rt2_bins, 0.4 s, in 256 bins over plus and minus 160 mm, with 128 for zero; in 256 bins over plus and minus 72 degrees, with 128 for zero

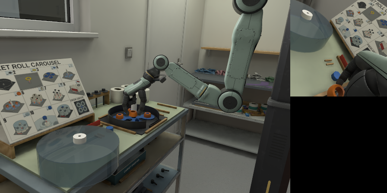R 471 198 985, 0 1 -100, 72 69 1, 20, tips 20 30 148, 20 82 149, 8 54 76, -14 52 68. Base. Camera -119 988 1342, 53 -80 -27, -82 -56 5

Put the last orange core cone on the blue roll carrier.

0 146 82 118 128 128 155 245 128 128 128 128 128 128 128 128 128 128 128 128 128 128 128
